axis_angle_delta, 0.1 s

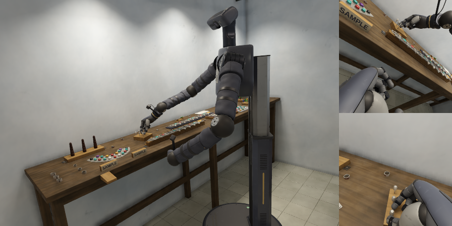R 644 -136 62, 27 39 -88, 81 -59 -1, 6, tips 15 32 124, 16 61 126, 7 44 74, -10 40 66, -21 39 60. L 356 121 12, -53 -81 -24, -85 49 22, 28, tips 16 -17 107, 17 -77 108, 6 -44 74, -10 -40 66, -21 -39 60. Base. Camera 229 1330 521, 14 -97 -22, -99 -13 -9

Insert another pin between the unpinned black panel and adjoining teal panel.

right position: 0.0 0.0 -0.1; rotation: -0.24 -0.86 -0.45 0.1; gripper: 0.0; thumb: 0.0 0.4 0.0; index: 0.0 -0.6 0.0; middle: 0.0 0.0 0.0; ring: 0.0 0.0 -0.1; little: 0.0 0.0 0.0
left position: 0.0 0.0 0.0; gripper: 2.8; thumb: 0.0 0.0 0.0; index: 0.0 0.0 0.0; middle: 0.0 0.0 0.0; little: 0.0 0.0 0.0
base: 0.0 0.0 0.0
